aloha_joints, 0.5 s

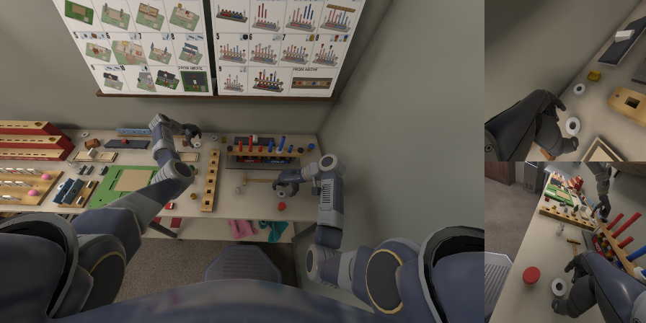R joints 21 12 -7 86 41 -100 -70, 399 -167 35, -19 8 -98, 38 92 0, 38, tips 15 10 124, 15 83 125, 6 44 74, -10 40 66, -22 39 59. L joints 3 54 44 33 0 -61 -58, 672 270 38, -4 -9 -99, -92 38 0, 38, tips 15 -11 124, 15 -83 125, 6 -44 74, -10 -40 66, -21 -39 60. Torso joints 651. Base. Camera 105 3 700, 56 2 -83, 3 -100 0
[0.052, 0.938, 0.767, 0.572, 0.007, -1.066, -1.019, 0.39, 0.015, -0.011, 0.124, 0.015, -0.083, 0.125, 0.006, -0.044, 0.074, -0.010, -0.040, 0.066, -0.021, -0.039, 0.060, 0.361, 0.208, -0.128, 1.504, 0.714, -1.745, -1.228, 0.40, 0.015, 0.010, 0.124, 0.015, 0.083, 0.125, 0.006, 0.044, 0.074, -0.010, 0.040, 0.066, -0.022, 0.039, 0.059, 0.651, 0.000, 0.000, 0.000]

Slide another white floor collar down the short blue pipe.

[0.052, 0.938, 0.767, 0.572, 0.007, -1.066, -1.019, 0.39, 0.015, -0.010, 0.124, 0.015, -0.083, 0.125, 0.006, -0.044, 0.074, -0.010, -0.041, 0.065, -0.021, -0.039, 0.060, 0.360, 0.200, -0.129, 1.454, 0.706, -1.699, -1.264, 0.29, 0.015, 0.018, 0.124, 0.015, 0.075, 0.125, 0.006, 0.044, 0.074, -0.010, 0.040, 0.066, -0.021, 0.039, 0.059, 0.651, 0.000, 0.000, -0.001]
